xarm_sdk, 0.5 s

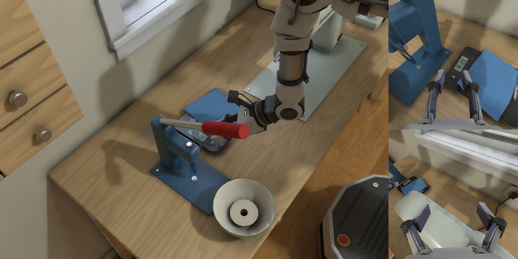R 636 -115 308, 67 47 -57, 59 -80 3, 96. L 596 372 81, 68 39 -62, 50 -87 0, 38. Camera 233 822 818, 45 -44 -78, -76 -64 -8
right.set_servo_cartesian([635.9, -114.8, 308.0, 176.5, -55.0, 39.2])
right.set_gripper_position(850)
left.set_servo_cartesian([596.2, 372.3, 80.9, 179.8, -51.8, 30.1])
left.set_gripper_position(332)

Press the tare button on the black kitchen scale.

right.set_servo_cartesian([635.6, -114.8, 308.3, 176.5, -55.1, 39.3])
left.set_servo_cartesian([607.0, 379.1, 61.0, 179.8, -50.3, 35.2])
left.set_gripper_position(0)
